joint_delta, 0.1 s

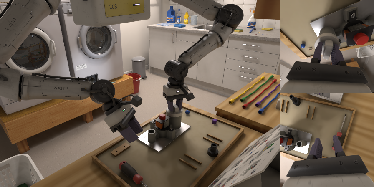R joints 11 57 -62 123 5 -49 -128, 348 -223 163, 55 25 -80, 42 -91 1, 34. L joints 65 21 -125 111 48 -63 -102, 291 72 118, 0 0 -100, -50 -87 0, 29. Torso joints 748. Base. Camera 761 -579 570, -65 62 -43, 70 71 -4

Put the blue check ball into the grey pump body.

R500499500499500500500500 L512511502528491488512509 B500500500
